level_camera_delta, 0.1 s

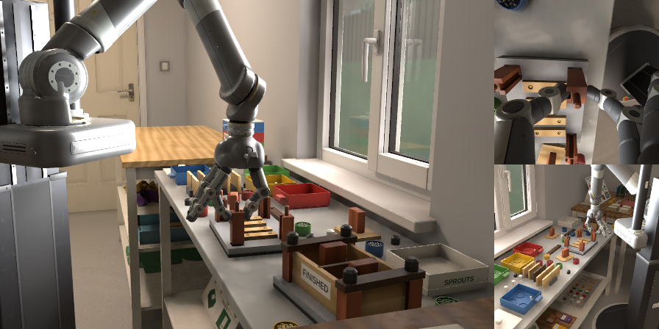R -22 313 1099, -4 100 -1, -97 -5 -25, 20, tips 0 -22 175, 30 108 170, 0 20 177, -30 98 175. Base. Camera 1176, 0 18 98, 100 0 0

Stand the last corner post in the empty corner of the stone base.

R500504500500501501485t500526489i500500500m500460479r500500500 B500500500
